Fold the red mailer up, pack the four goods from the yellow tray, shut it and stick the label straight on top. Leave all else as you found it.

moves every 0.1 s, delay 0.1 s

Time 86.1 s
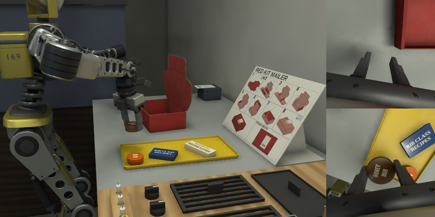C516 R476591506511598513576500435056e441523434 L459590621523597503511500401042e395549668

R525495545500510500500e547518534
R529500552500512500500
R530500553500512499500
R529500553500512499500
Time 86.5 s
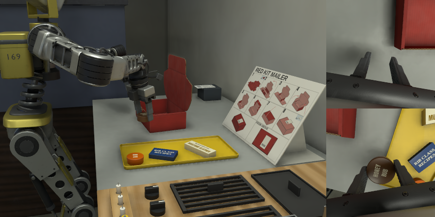C516 R486589526513599511566500424056e458530447 L459590622523597503511500401042e395549668

R529499553501512500500
R529500553501512500500
R529500553500512499500
R529500553500512499500
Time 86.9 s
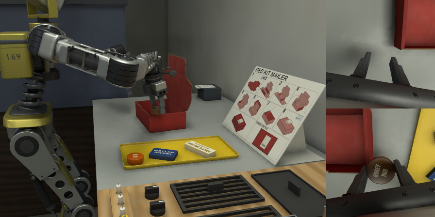C516 R498589549514599509551500414056e472536471 L459590622523597503511501401042e395549668

R529501552501512499500e514499558
R527506548501511499500
R523514541500509499500
R514528525500506499500
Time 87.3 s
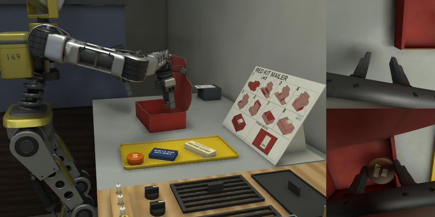C516 R510591571516599506535500406056e478536496 L459590622523597503511501401042e395549668

R506540509
R502539499501500500500
R500531498
R500524499
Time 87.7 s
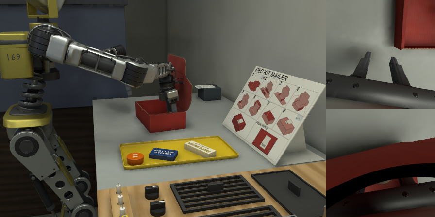C516 R512606575516599505532500405056e476543506 L459590621523597503511500401042e395549668

R500520500
R500511500
R500504499500500500512
hold
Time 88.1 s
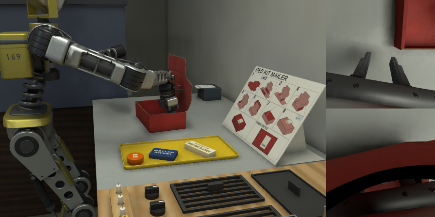C516 R512613575516599505532500405056e475546507 L459590622523597503511500401042e395549668

hold
R500500500
R500498500
R500487500
R500473500e506486495
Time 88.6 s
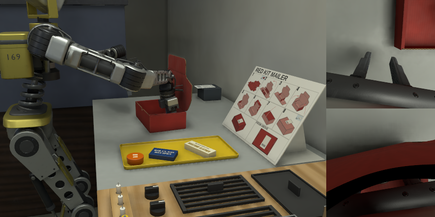C516 R512612575516599505532500405068e475546506 L459590622523597503511500401042e395549668

R500459500e508478493
R498452497500499500500
R492460479500496500500
R485476460500493500500
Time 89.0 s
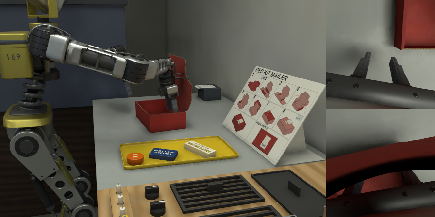C516 R512596574517598506532500405068e478539503 L459590622523597503511500401042e395549668

R481492447500491500500
R479502442500490501500
R478506441499490501500
R478506441499490501500
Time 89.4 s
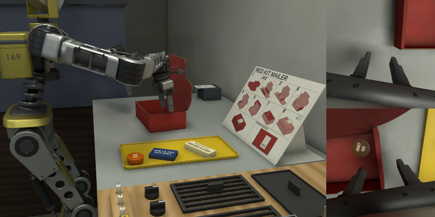C516 R505590554516598508544500410068e476537480 L459590622523597503511500401042e395549668

R477506440500490501500e471490442
R477506440500490500500
R477506441500490500500
R478506441500490501500
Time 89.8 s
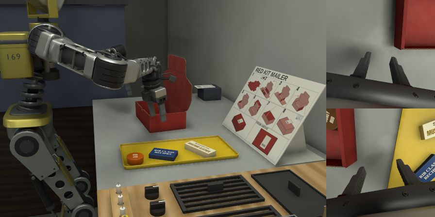C516 R496593528515598510557500418068e463533454 L459590622523597503511500401042e395549668

R478505441499490501500
R478505441499490500503
R478505443500490500500
R479504446500490500500
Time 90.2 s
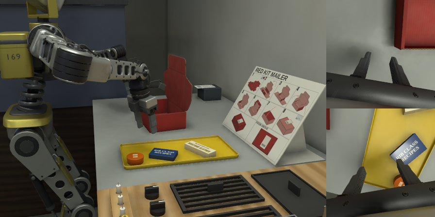C516 R486595502513598512569500427068e443524435 L459590622523597503511500401042e395549668

R484503456499492500500
R489502469499495500500
R494502483500497501500
hold
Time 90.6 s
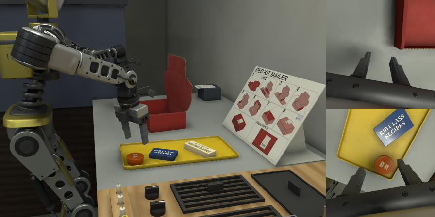C516 R479596483512598513577499436071e427514428 L459590622523597503511500401042e395549668

hold
hold
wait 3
R500500501
hold
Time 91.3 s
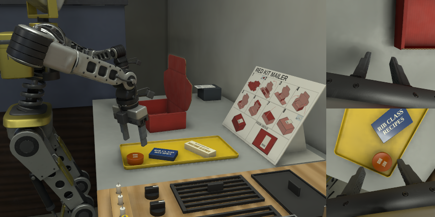C516 R479596482511598514577500437071e426513428 L459590622523597503511500401042e395549668

hold
hold
R500511499
R500523498
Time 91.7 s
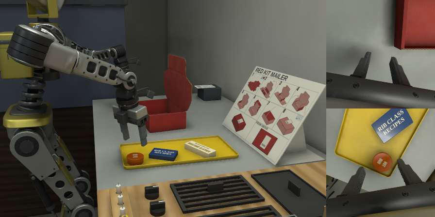C516 R479597482511598514577500437071e426514428 L459590622523597503511500401042e395549668

R500529498
R500529499
R500525500
R500518500
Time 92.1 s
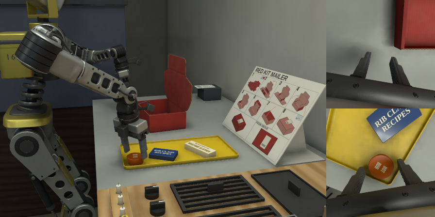C516 R479609482511598514577500437071e430517429 L459590622523597503511500401042e395549668

R500509500
hold
R500500500
R500500500500500500482
hold
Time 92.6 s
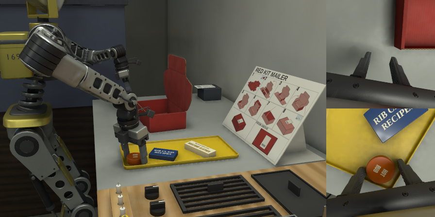C516 R479613481511598514577500437071e432519430 L459590622523597503511500401042e395549668

hold
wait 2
R500500500500500500496
R500498500
R500490500
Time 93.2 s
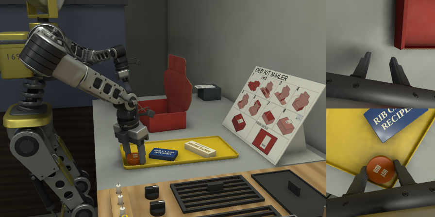C516 R479613481511598514577500437056e432519430 L459590622523597503511500401042e395549668

R500480500
R500470500
R500464501
R500467500
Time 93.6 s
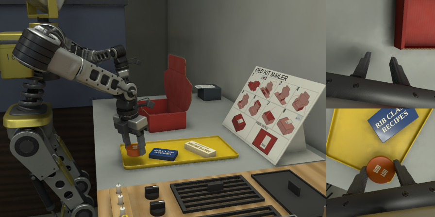C516 R479603481511598514577500437056e429516429 L459590622523597503511500401042e395549668

R500475500
R500487500
hold
hold
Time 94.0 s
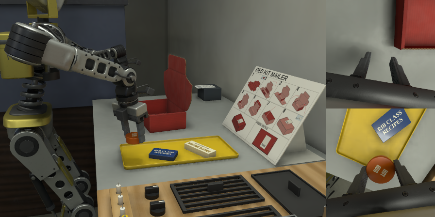C516 R479594482511598514577500437056e425512428 L459590622523597503511500401042e395549668

R502491506500502500500
R504483516500503500500
R507486533500506500500
R510495549500509500500
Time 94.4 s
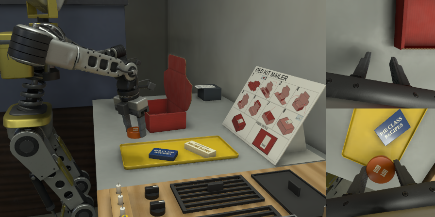C516 R480589486512598513575500434056e426513428 L459590622523597503511500401042e395549668

R512500556500510500500
R512500558500510500500e553528529
R511500558500510500500e552523535
R512499558500511499500
